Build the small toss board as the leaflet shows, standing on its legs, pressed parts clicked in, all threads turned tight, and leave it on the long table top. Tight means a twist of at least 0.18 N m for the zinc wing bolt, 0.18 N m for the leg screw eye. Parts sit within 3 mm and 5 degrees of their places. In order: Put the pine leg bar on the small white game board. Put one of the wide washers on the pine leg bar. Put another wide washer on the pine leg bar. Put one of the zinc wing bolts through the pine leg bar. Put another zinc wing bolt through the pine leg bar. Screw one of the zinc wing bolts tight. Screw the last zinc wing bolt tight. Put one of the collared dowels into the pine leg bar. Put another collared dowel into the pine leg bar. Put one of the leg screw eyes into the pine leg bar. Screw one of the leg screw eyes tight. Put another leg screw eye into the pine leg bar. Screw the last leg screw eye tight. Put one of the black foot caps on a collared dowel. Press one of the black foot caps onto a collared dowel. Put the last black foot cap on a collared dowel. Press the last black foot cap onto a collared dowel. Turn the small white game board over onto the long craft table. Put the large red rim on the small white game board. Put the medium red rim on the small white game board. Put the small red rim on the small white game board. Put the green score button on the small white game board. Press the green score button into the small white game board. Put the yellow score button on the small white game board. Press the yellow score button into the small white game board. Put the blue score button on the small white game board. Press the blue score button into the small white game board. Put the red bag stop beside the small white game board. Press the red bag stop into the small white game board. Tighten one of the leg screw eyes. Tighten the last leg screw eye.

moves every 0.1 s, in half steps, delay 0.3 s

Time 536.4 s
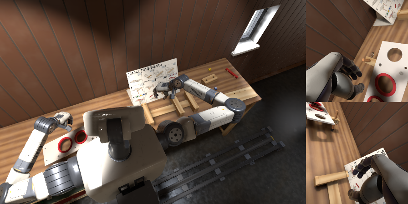C557 R528761436501600501407501536034t515522625i523571625m506571625r490540566l478539559e609695374 L394763381499600500483500402014t515468624i521439626m504439625r488438621l473436609e362739284

hold
hold
hold
hold
hold
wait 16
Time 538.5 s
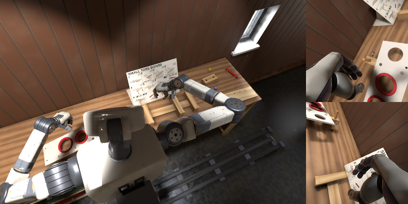C557 R528761436501600501407501536034t515522625i523571625m506571625r490540566l478539559e609695374 L394763381499600500483500402014t515468624i521439626m504439625r488438621l473436609e362739284

hold
hold
hold
hold
hold
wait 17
